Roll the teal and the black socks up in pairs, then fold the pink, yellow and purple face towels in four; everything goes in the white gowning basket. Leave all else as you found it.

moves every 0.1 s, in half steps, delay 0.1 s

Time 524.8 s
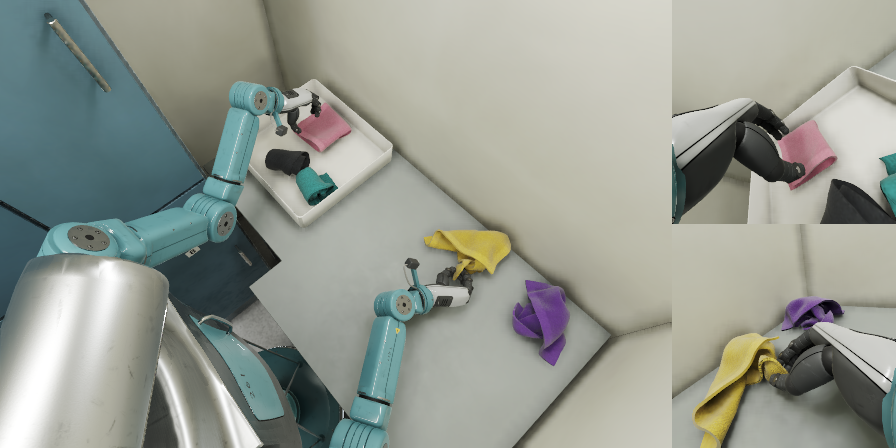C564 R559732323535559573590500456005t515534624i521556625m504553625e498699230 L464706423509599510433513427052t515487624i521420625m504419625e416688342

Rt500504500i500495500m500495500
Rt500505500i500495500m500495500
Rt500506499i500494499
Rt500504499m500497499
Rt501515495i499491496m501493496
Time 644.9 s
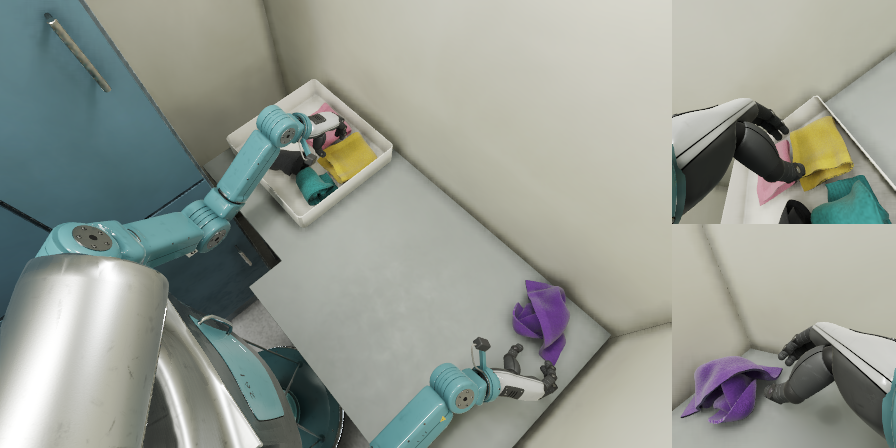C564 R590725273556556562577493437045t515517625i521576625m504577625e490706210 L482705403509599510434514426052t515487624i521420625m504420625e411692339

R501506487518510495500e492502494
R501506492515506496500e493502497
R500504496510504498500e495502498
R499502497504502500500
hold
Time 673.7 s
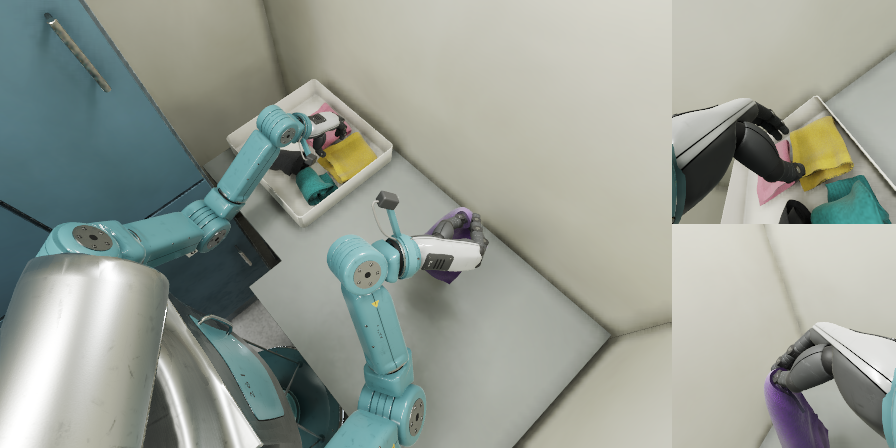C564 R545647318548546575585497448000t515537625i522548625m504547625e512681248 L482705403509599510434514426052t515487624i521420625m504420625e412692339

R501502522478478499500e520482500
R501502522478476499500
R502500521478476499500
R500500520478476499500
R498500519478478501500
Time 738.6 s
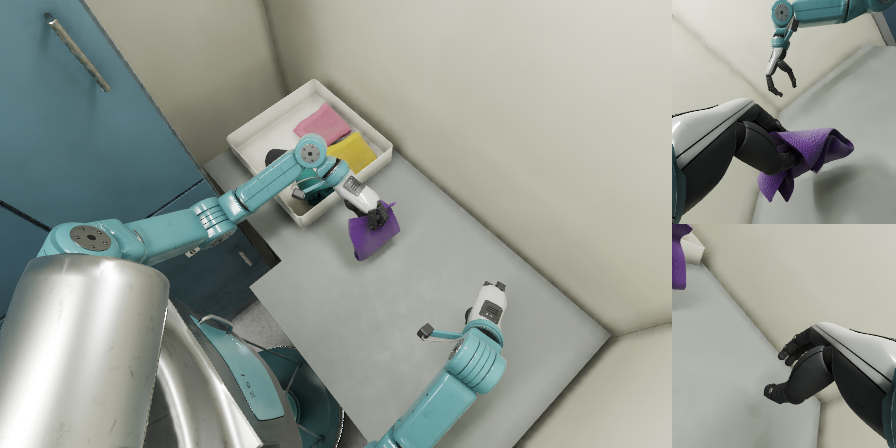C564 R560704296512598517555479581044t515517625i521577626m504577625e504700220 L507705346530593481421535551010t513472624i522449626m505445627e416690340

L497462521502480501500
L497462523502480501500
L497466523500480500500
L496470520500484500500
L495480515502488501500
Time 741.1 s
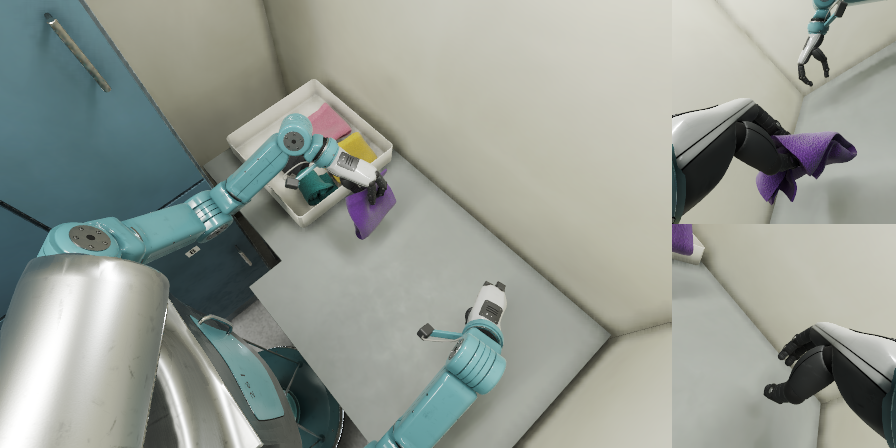C564 R560704296512598517555479581044t515517625i521577626m504577625e504700220 L506691354532594490411534530009t509473625i522451625m501447627e414688343

L500498509500496500500
L506494531498484499500e508498497
L512488567499470497500e517496496
L516484603500454496500e525494498
L509480633500440496500e529492498
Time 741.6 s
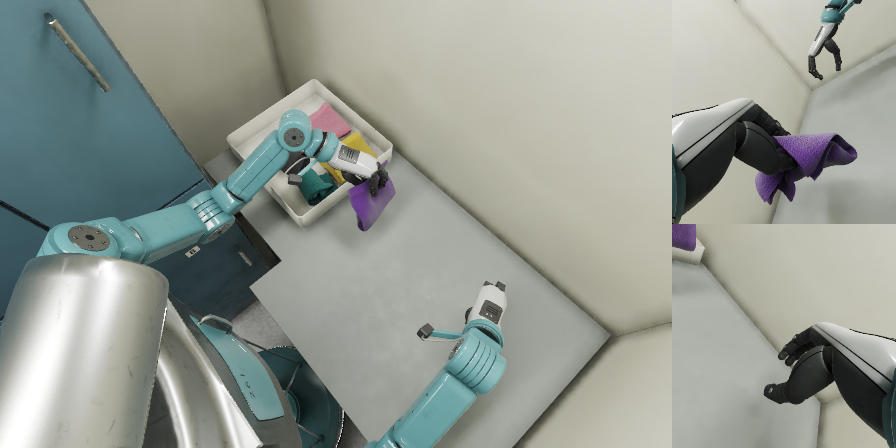C564 R560704296512598517555479581044t515517625i521577626m504577625e504700220 L508690362534594493408535520009t509473625i522451625m501447627e416688343

L497480652501430494500e533490495
L478486659502426495500e532490492
L462494656503426493500e531492490
L449504646503428493500e530494487
L442514627504434495500t513463487e527498483
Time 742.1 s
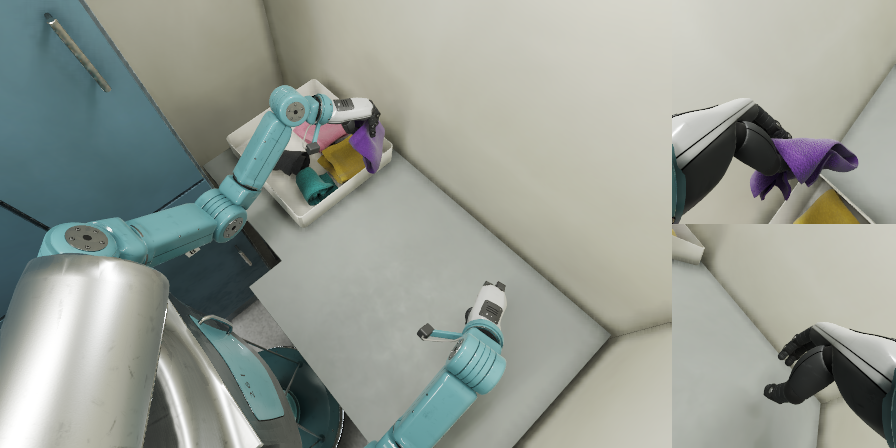C564 R560704296512598517555479581044t515517625i521577626m504577625e504700220 L505686401536592514415539464008t504473624i522453625m501447627e424685341

L442520603505442498500e525500483
L448522578505452498500i497518491e521502483
L459520554505464498500e514502484
L474514530504478500500m504515493e508502491
L488506512e504502495
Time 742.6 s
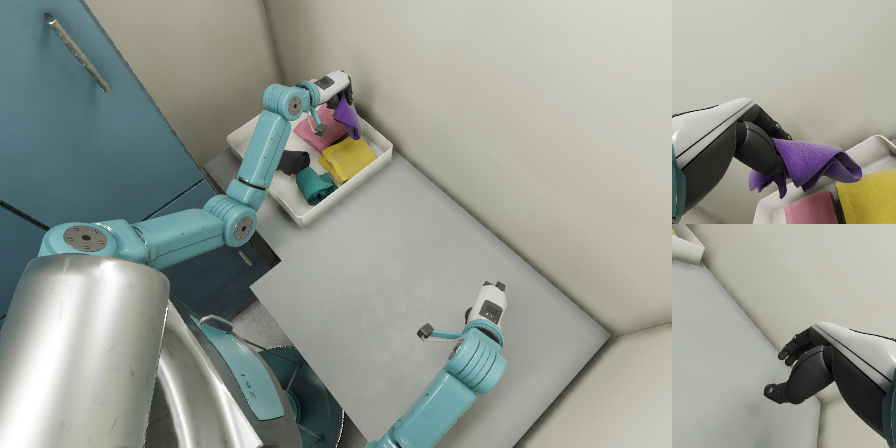C564 R560704296512598517555479581044t515517625i521577626m504577625e504700220 L492691427529590532442543431006t501473624i521455624m501447627e429685338

L497502503
Lt517462487
hold
Lm504515492
hold
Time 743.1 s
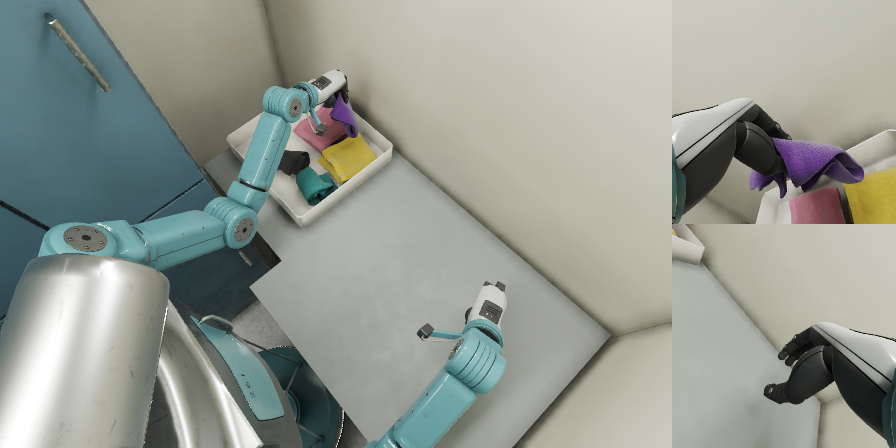C564 R560704296512598517555479581044t515517625i521577626m504577625e504700220 L490692428527590535444544430006t500473624i521455624m501448627e430685337

hold
hold
hold
hold
hold
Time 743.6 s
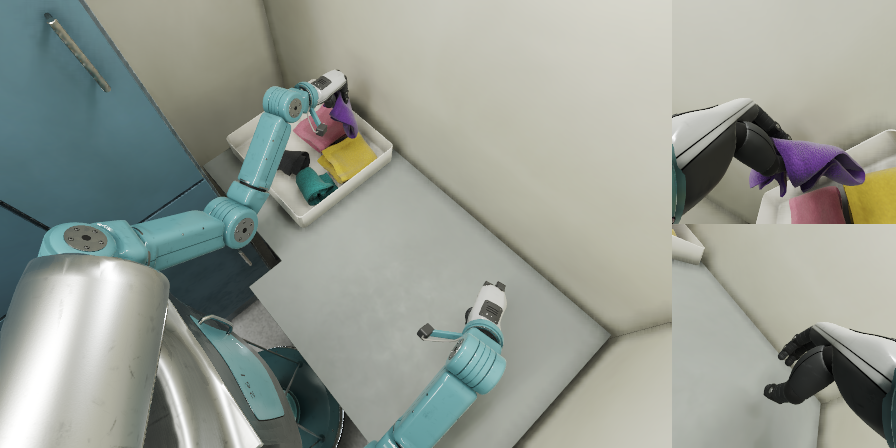C564 R560704296512598517555479581044t515517625i521577626m504577625e504700220 L490692428527590535444544430006t501473624i521456624m502447628e430685337

hold
hold
L503502503
L507504505e494498508
L511508509501500498500e490496513
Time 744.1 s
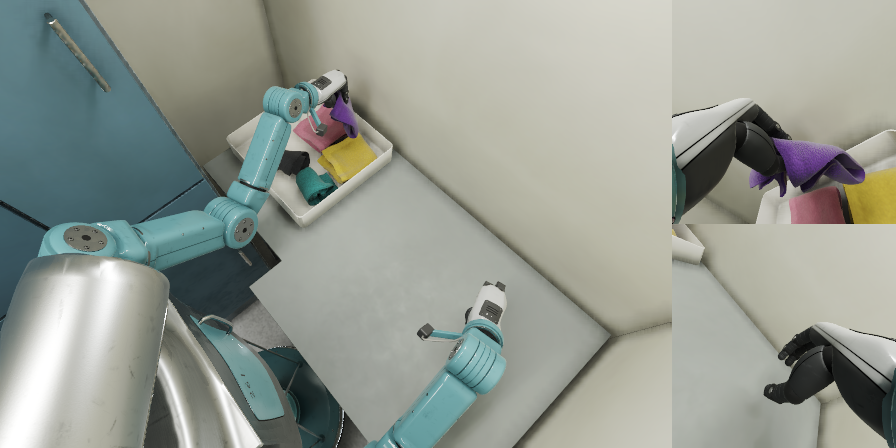C564 R560704296512598517555479581044t515517625i521577626m504577625e504700220 L490692428527590535444544430006t501473624i521456624m502447628e430685337

L512514512e488496512
L513516515503498497500e487494514
L515520515503498497500e485496515
L514524513503500497500e484496517
L512528512503500497500e483498514
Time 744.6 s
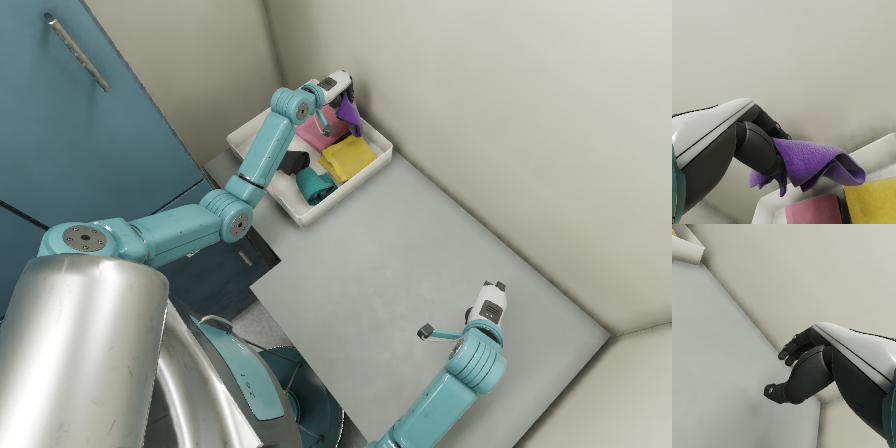C564 R560704296512598517555479581044t515517625i521577626m504577625e504700220 L494696432528589537446546430006t501473624i521456624m502447628e427683341

L509530508503500497500t517462488e483498514
L508532508503500497500e484498512
L505528504
L499524502501500498500
L493518495
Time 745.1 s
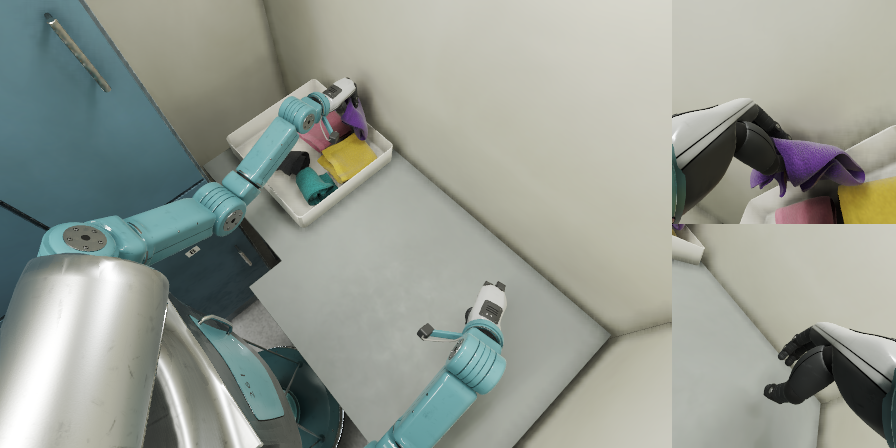C564 R560704296512598517555479581044t515517625i521577626m504577625e504700220 L496704434530587539447549431006t501472624i521455624m502447628e423683344

L486514487499500502500
L479512482497500501500
L475512478497500501500
L475512478497500501500t517462487
L477512479497500501500
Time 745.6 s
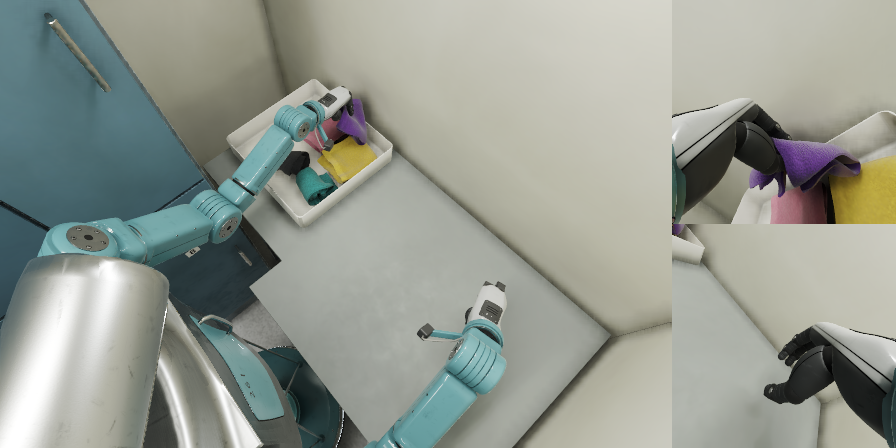C564 R560704296512598517555479581044t515517625i521577626m504577625e504700220 L492708431530588538446548431006t501472624i521455624m502447628e419688342

L478516481497500503500
L479518482497500503500
L483520484497500503500
L483520484497500503500
L484520486497500503500
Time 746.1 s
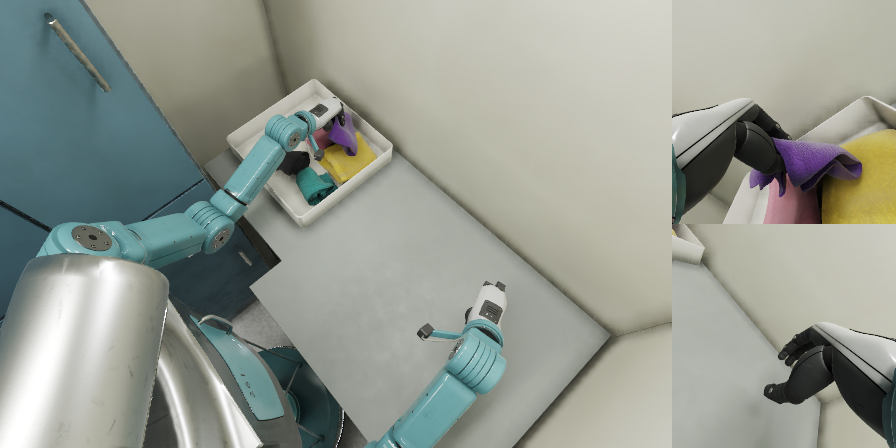C564 R560704296512598517555479581044t515517625i521577626m504577625e504700220 L487712426528589535445545430006t501472624i521455624m502447628e414692338

L484524486496500505500
L486524487494500504500
L488526488494500504500
L490526489494500504500
L490526489494500504500
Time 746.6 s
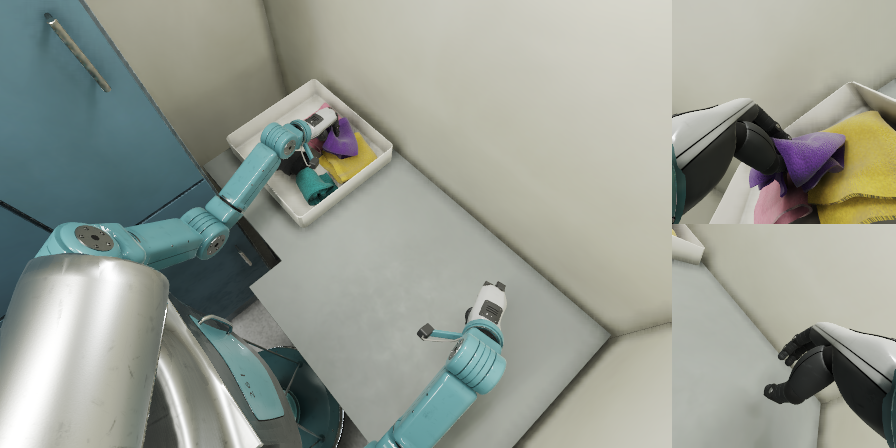C564 R560704296512598517555479581044t515517625i521577626m504577625e504700220 L483718422525591532444540428006t501472624i521455624m502447628e410695335

L491524490494500504500
L494522493495500507500
L496518494496498505500
L499512497497498503500
hold
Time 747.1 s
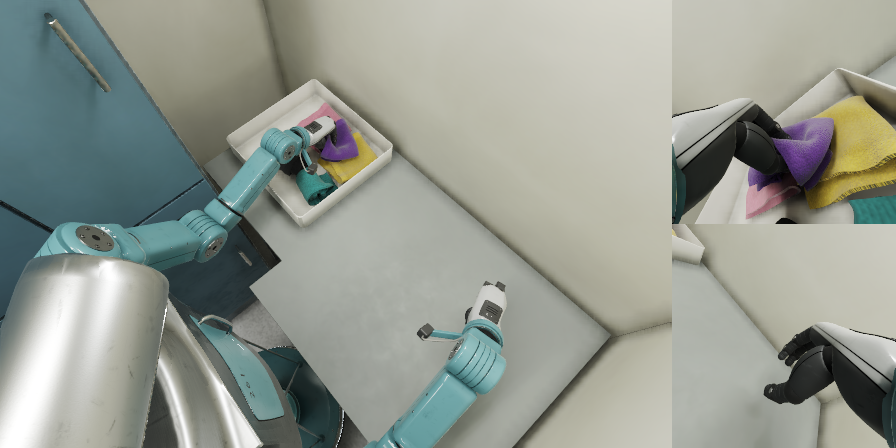C564 R560704296512598517555479581044t515517625i521577626m504577625e504700220 L480724419522594528442535426006t501473624i521455624m502447628e409696334

L500500500
hold
hold
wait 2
L499500497497500501500t516462488
L496500494497502503500t515471492i499508496m502508495
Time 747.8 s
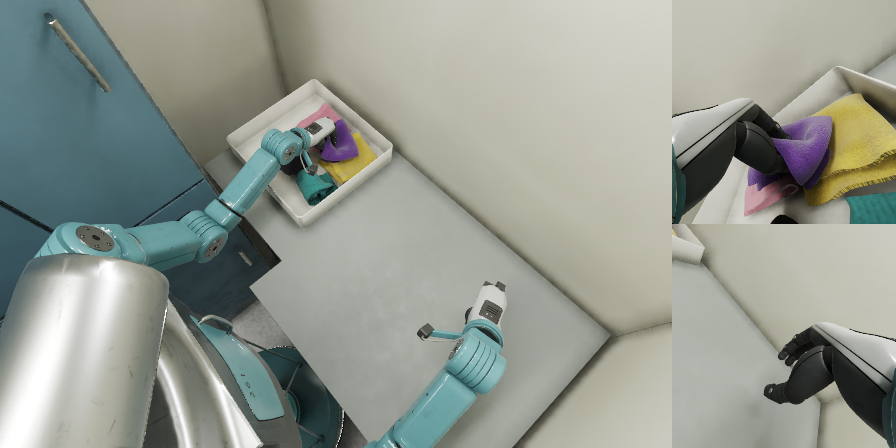C564 R560704296512598517555479581044t515517625i521577626m504577625e504700220 L480725419521594527442534426006t501473624i521455624m502447628e409696334

L494500493494502504500t514493499i501487502m501491498
L493500495493500506500t514510500i501471502m501479499
L495498496493500506500t513516500i499469500m501477499
L498498495494500504500t509517500i498476499m501483498
L498498495494500504500t503509499i499488499m500490498
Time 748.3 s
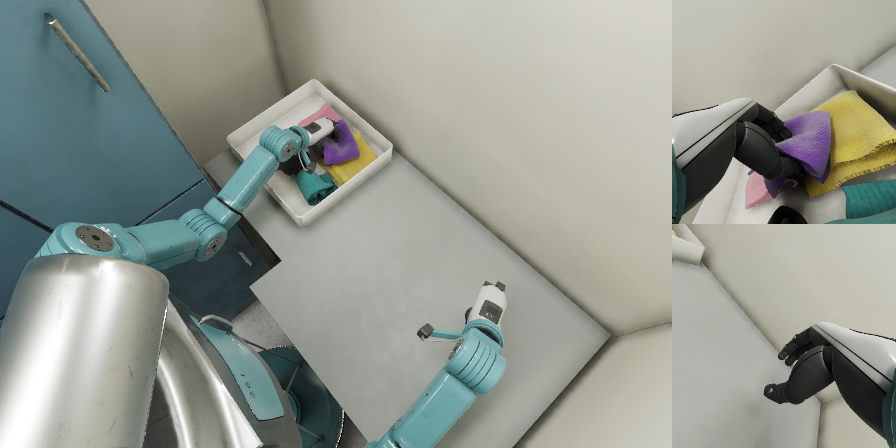C564 R560704296512598517555479581044t515517625i521577626m504577625e504700220 L479725417517596522440528425042t514483624i522426626m504425626e409695335

L496498494496500505500t500502500i500497500m500496499
L496498494496500505500m500499500
L496498494494500504500
L497496497494500504500t499499500
L495498496493500506500
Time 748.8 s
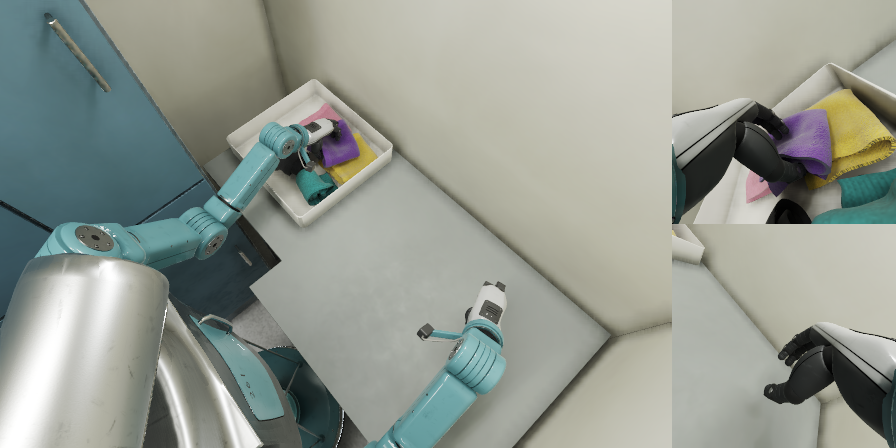C564 R560704296512598517555479581044t515517625i521577626m504577625e504700220 L478724416514598517439522423053t515488624i521419625m504419625e409695336

L495498496493500506500t500499500
L497496497494500504500
L497494497494500504500
L496494494496500505500
L496494494
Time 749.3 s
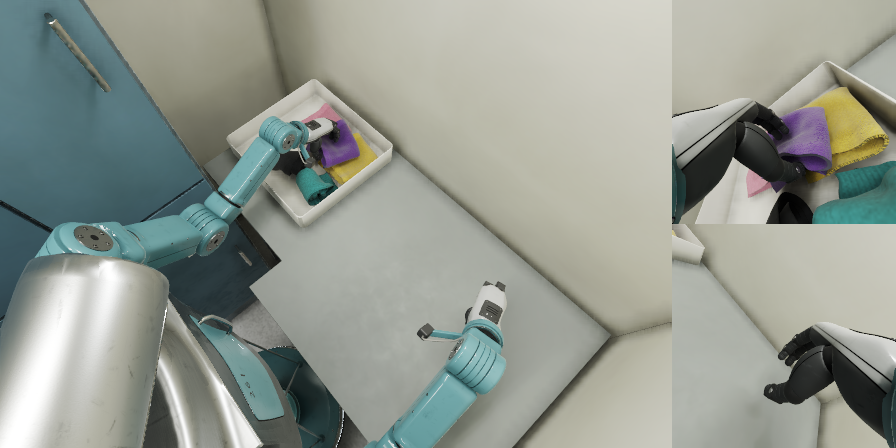C564 R560704296512598517555479581044t515517625i521577626m504577625e504700220 L477723415509599512439515423052t515487624i521419625m504419625e410694337

L494494493
L490490489
L488484484
L490478487
L492474492
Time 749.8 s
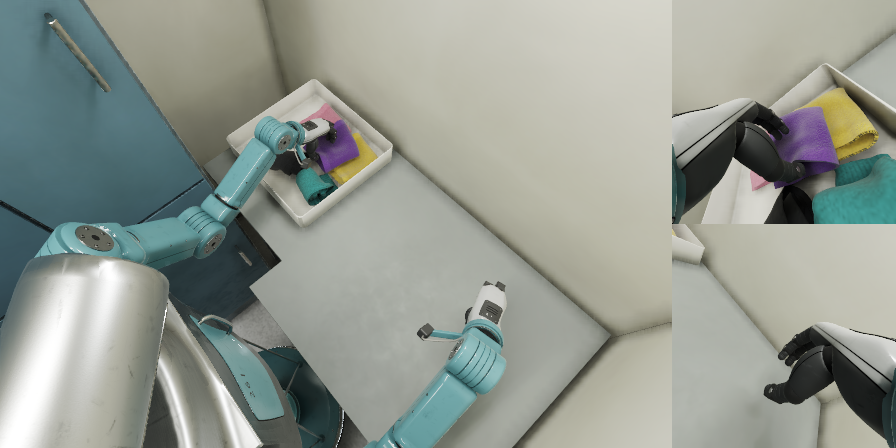C564 R560704296512598517555479581044t515517625i521577626m504577625e504700220 L474720411509599511439514422052t515487624i521420625m504419625e409695336

L495468496498498499500
L497466497
L499464497500498500500
L500466496
L501466494500498500500
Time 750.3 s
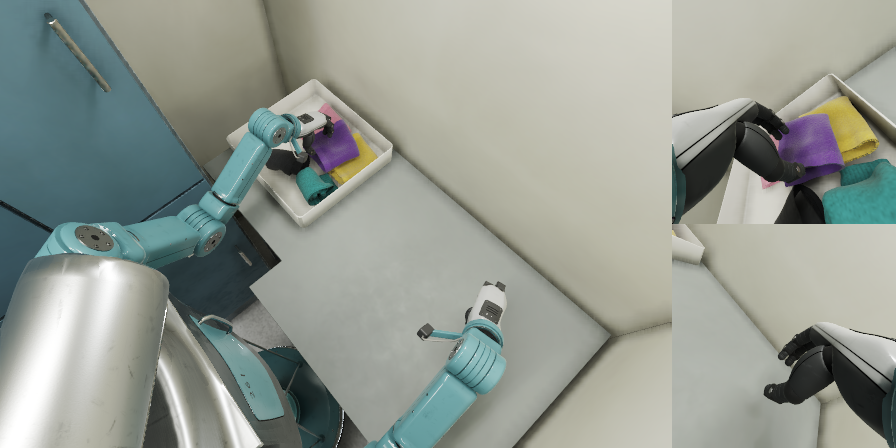C564 R560704296512598517555479581044t515517625i521577626m504577625e504700220 L473712410509599511440514422052t515487624i521420625m504419625e408694337

L503468493
L507468488
L511470485499498502500
L511472485
L510478487500498500500
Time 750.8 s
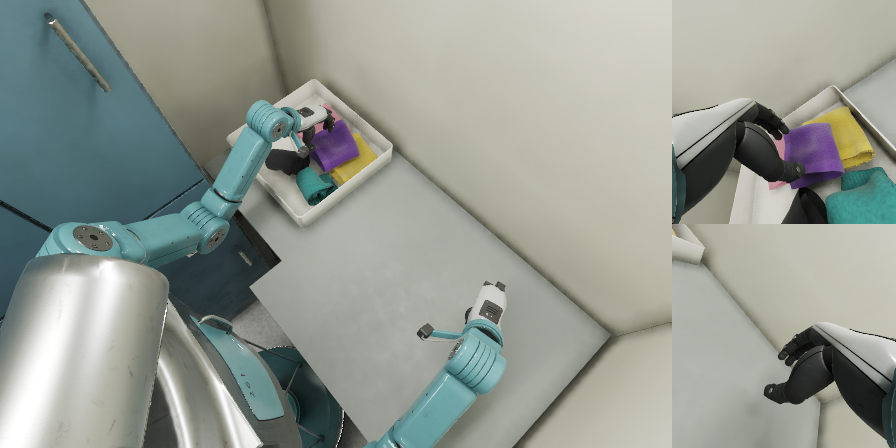C564 R560704296512598517555479581044t515517625i521577626m504577625e504700220 L475703407508599511441514421052t515487624i521420625m504419625e411693338

L507484490
L505490493
L504494495
hold
L500500500
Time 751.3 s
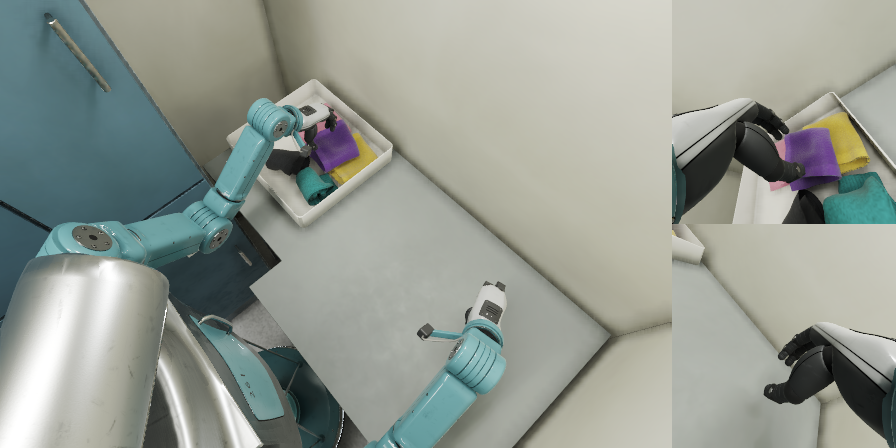C564 R560704296512598517555479581044t515517625i521577626m504577625e504700220 L476700405508599511441514420052t515487624i521420625m504419625e413692338

hold
Rt500498500i500502500m500502500 Lt500503500i500497500m500497500
Rt500492500i500507500m500507500 L500500496503498499500t500509500i500492500m500492500
Rt500487500i500513500m500513500 L501500487505496498500t500514500i500487500m500487500
Rt500484500i500516500m500516500 L503498477511492496500t500517500i500484500m500484500
Rt500483500i500517500m500517500 L506498472513490495500t500517499i500486500m500483500e488522473
Rt500484499i500513500m500517500 L506500466516488494500t500512498m500487500e477522472
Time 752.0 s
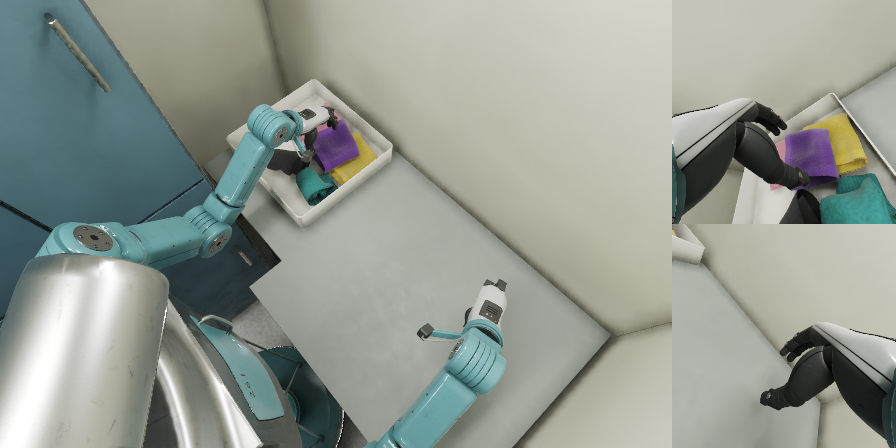C564 R560704296512598517555479581069t515505625i521590626m504589626e504700220 L477700403510598516444518419079t515501625i521406626m504406625e412694335

Rt500489498i500509498 L506500461518486493500i500494499m500493500e477522468
Ri500505498 L507500459520486494500e478522466
L508500458520486494500e477518472
L507500459518484493500e476514481
L507500459518484493500e479512482
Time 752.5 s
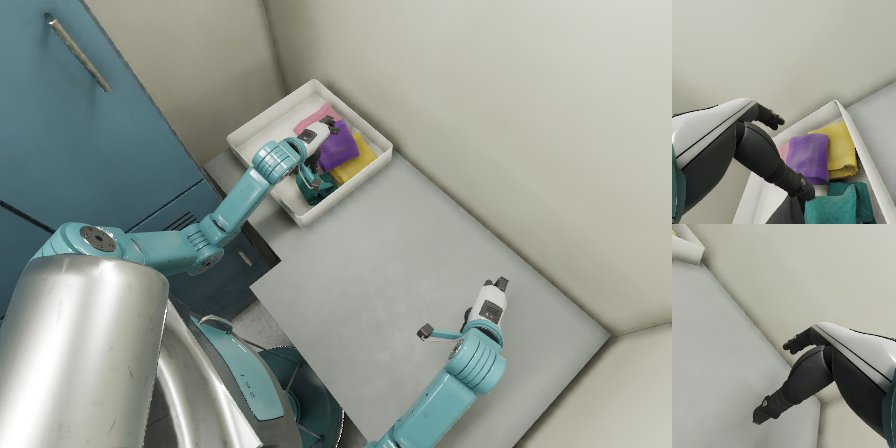C564 R560704296512598517555479581096t515488623i521602625m504606626e504700220 L478699393512593533456535417096t515512623i521396625m504394625e406700327

L507500459518486493500e489512475
L509500460518486493500e492510474
L509500460518486493500e492508483
L507502459520486494500e492504492
L507502459520486494500e496504494
